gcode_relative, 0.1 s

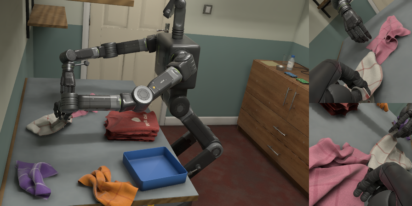R 565 -8 41, 0 0 -100, -5 100 0, 15, tips 14 32 124, 21 61 126, 4 61 125, -12 62 121, -27 64 109. L 586 300 66, 4 -29 -96, -14 95 -29, 0, tips 10 -56 120, 26 -53 124, 5 -70 126, -12 -55 121, -28 -57 109. Base. Camera 600 1678 784, -27 -88 -40, -96 23 13

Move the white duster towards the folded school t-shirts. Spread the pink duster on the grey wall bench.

T1 G91 G1 X-0.4 Y6.7 Z-0.7 A0.0 B0.0 C0.0 S15.1
T2 G91 G1 X-0.6 Y-2.7 Z7.2 A-3.0 B-0.4 C0.3 S0.2
